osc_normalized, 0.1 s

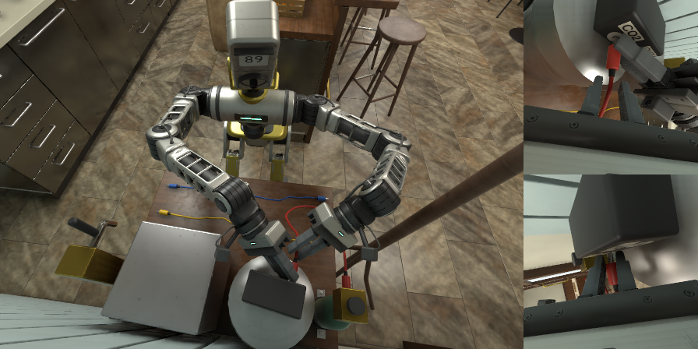R 628 140 289, 60 63 -50, -9 -56 -82, 16. L 575 159 285, 44 -70 -56, -21 -69 70, 24. Base. Camera 711 83 838, -51 -3 -86, -9 100 1

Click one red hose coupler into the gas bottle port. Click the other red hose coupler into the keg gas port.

[-0.004, -0.002, 0.003, 0.000, 0.000, 0.000, 1.00, 0.000, 0.000, 0.000, 0.000, 0.000, 0.000, 0.56, 0.000, 0.000, 0.000]
